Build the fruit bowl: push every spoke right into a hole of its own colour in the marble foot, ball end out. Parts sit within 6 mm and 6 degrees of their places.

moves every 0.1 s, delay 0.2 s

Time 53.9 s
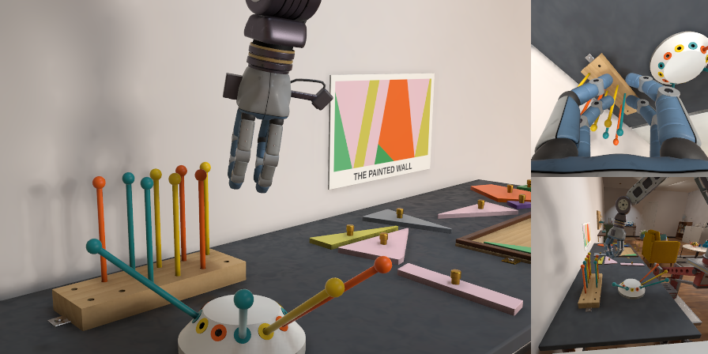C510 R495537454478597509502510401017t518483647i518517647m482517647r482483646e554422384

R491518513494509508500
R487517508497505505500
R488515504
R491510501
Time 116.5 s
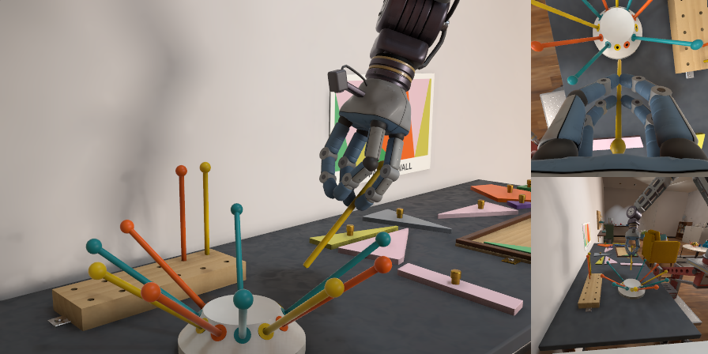C510 R527540436463590477445500584000t518494646i518507646m482509647r482489647e572417388

R493506495
hold
hold
hold
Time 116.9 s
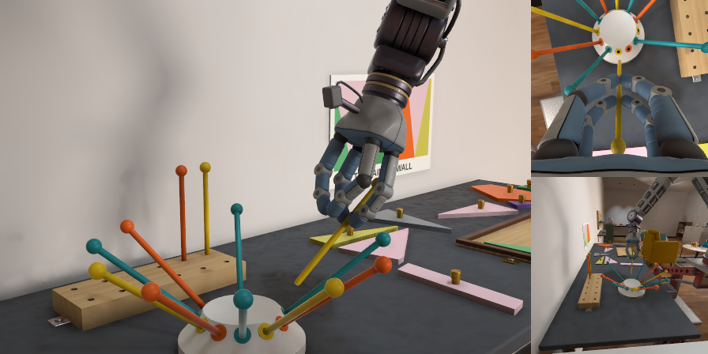C510 R524544433463590476446500584000t518494646i518507646m482509647r482489647e571418388

R497504499499499501500
R493508497
R491511495498499501500
R491511494
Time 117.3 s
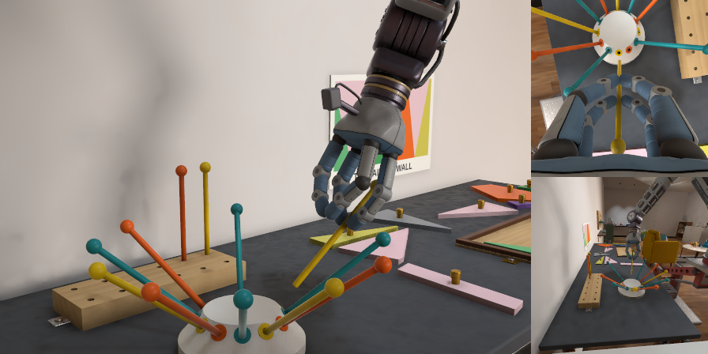C510 R523545433462589475445500584000t518494646i518507646m482509647r482489647e570419389

R492509495
R494505496
hold
hold
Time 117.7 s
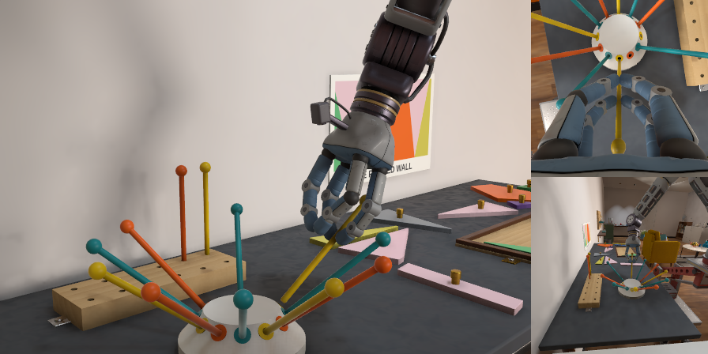C510 R520549431462589474445501583000t518494646i518507646m482509647r482489647e567421390

hold
R499501500
R498502499499499500500
R497503498
R496504497
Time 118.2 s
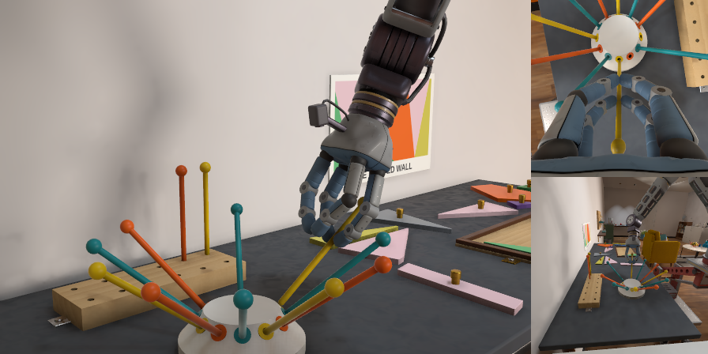C510 R519549430462589473444501583000t518494646i518507646m482509647r482489647e567421391

R493506495
R491508494
R491508494
R493507496
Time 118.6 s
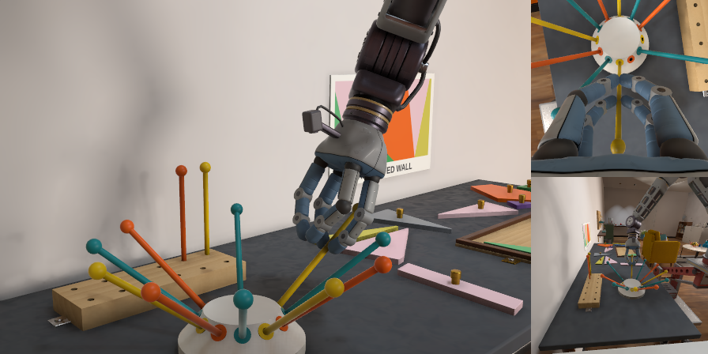C510 R516552429462589473444502583000t518494646i518507646m482509647r482489647e565423391

R496505497
R498503498
R499501499
hold
